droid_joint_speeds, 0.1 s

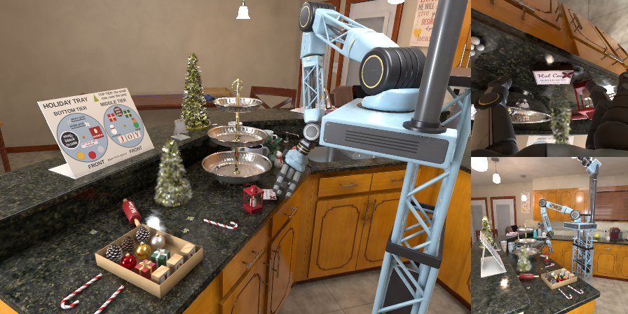R joints 41 66 3 134 -40 -38 -120, 460 -156 69, 41 23 -88, -45 89 2, 149, tips 0 -87 177, 30 125 157, 0 85 179, -30 124 157. Torso joints 876. Base. Camera -94 1044 681, 52 -78 -35, -83 -56 1

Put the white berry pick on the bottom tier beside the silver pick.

[0.07, -0.07, -0.01, 0.04, -0.04, 0.00, 0.05, 0.05, 0.000, 0.019, -0.005, 0.000, 0.000, 0.000, 0.000, -0.028, -0.002, 0.000, 0.000, 0.000, 0.001, 0.000, 0.000, 0.00]
